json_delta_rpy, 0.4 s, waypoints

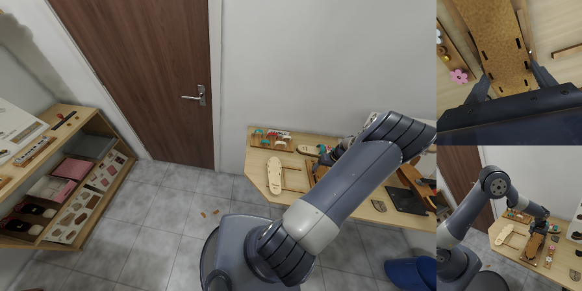R 484 -330 47, 0 0 -100, 6 100 0, 78. Base. Camera 15 165 760, 60 11 -79, 17 -99 0

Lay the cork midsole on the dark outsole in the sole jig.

{"arm": {"position": {"x": 0.1, "y": -0.1, "z": -10.6}, "grip": 0.62}}
